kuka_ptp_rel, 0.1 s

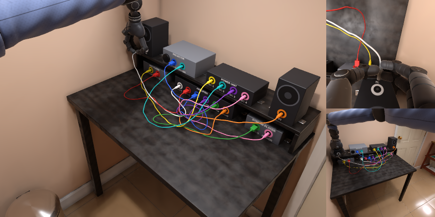R joints 95 49 -112 54 -72 12 56, 927 -677 150, 10 0 -100, 76 65 7, 1, tips 0 -14 159, 15 8 160, -15 11 160. Torso joints 744. Base. Camera -411 -650 775, 80 -10 -60, -12 -99 1

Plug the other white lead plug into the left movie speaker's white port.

PTP_REL {A1 -0.09, A2 -0.33, A3 -0.12, A4 -0.98, A5 -0.02, A6 0.37, A7 -0.58}
GRIP(0.0)
